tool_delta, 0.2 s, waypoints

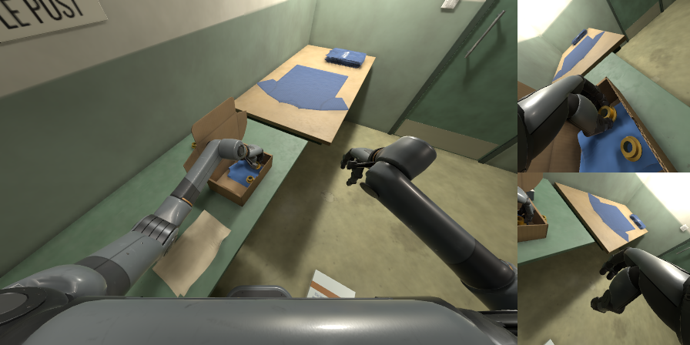R 295 451 347, 0 100 2, 14 -2 99, 50, tips 17 13 124, 27 80 125, 6 80 124, -16 80 121. L -12 612 528, 5 100 8, -55 9 -83, 21, tips 16 -28 123, 25 -65 124, 6 -66 124, -14 -61 121. Base. Head 0 52. Camera 686, 0 79 61, 100 0 0

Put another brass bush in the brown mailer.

R500500500500500500499t500500500i500500500m500500500r500500500 L499499504499500500486t503480494i499513496m500508497r500499500 B500500500
